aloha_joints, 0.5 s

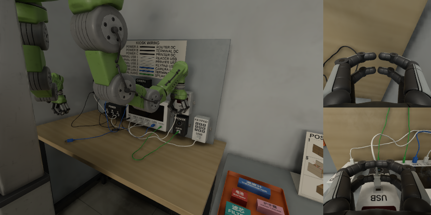R joints 5 17 39 64 109 161 14, 582 -242 1046, 4 0 -100, 0 100 0, 0, tips 18 -7 130, 18 4 129, -18 14 130, -18 -14 130. L joints 54 -3 51 53 139 123 4, 360 560 922, 4 1 -100, -17 99 0, 3, tips 19 10 131, 18 -10 130, -18 -10 130, -18 9 131. Torso joints 819. Base. Camera -247 -581 1336, 85 46 -28, 49 -87 6
[0.935, -0.047, 0.882, 0.931, 2.430, 2.148, 0.070, 0.03, 0.019, 0.010, 0.131, 0.018, -0.010, 0.130, -0.018, -0.010, 0.130, -0.018, 0.009, 0.131, 0.095, 0.289, 0.680, 1.119, 1.908, 2.803, 0.238, 0.00, 0.018, -0.007, 0.130, 0.018, 0.004, 0.129, -0.018, 0.014, 0.130, -0.018, -0.014, 0.130, 0.819, 0.000, 0.000, 0.000]

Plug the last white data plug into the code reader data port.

[0.934, -0.046, 0.881, 0.929, 2.430, 2.148, 0.071, 0.03, 0.019, 0.010, 0.131, 0.018, -0.009, 0.131, -0.018, -0.009, 0.131, -0.018, 0.010, 0.131, 0.090, 0.319, 0.638, 1.128, 1.931, 2.777, 0.262, 0.00, 0.018, 0.012, 0.114, 0.018, -0.023, 0.105, -0.018, -0.016, 0.106, -0.018, 0.016, 0.107, 0.819, 0.000, 0.000, 0.000]
